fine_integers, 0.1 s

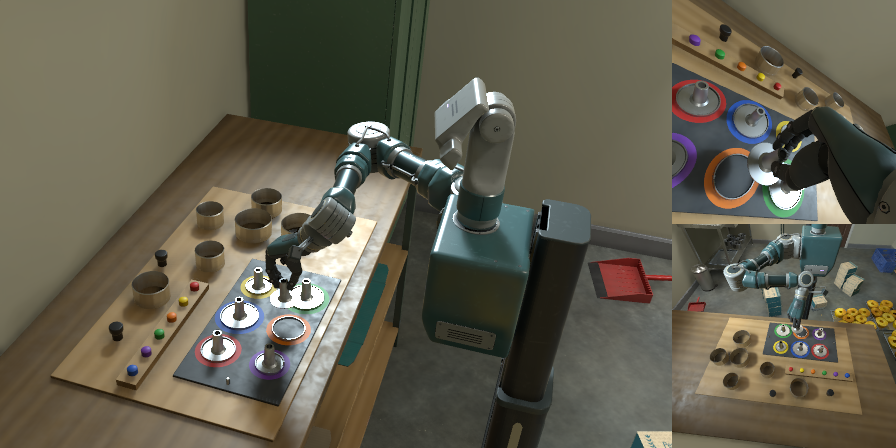R 429 -68 118, 0 0 -100, 96 -27 0, 12, tips 15 31 124, 24 58 126, 7 57 126, -10 42 56, -22 42 51. Base. Camera 20 1081 1135, 21 -79 -58, -96 -28 4
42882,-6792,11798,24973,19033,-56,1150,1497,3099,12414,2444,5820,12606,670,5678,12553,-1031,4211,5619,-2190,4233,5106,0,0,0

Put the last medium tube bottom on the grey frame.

40877,-4055,9461,24870,19246,-34,0,1661,4373,12029,2243,4942,12314,628,5115,12310,-1052,4230,5604,-2148,4235,5094,1,5,-1
